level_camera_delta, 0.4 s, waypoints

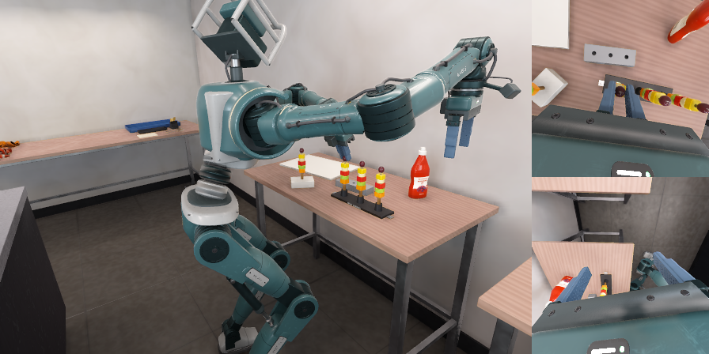R 445 211 723, 0 100 0, -69 0 -72, 110. L 284 348 1141, 36 91 22, 52 -1 -85, 18. Base. Camera 518, -2 34 94, 100 6 0

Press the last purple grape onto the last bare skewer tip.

R500500500 L500500500500500500513 B500500500
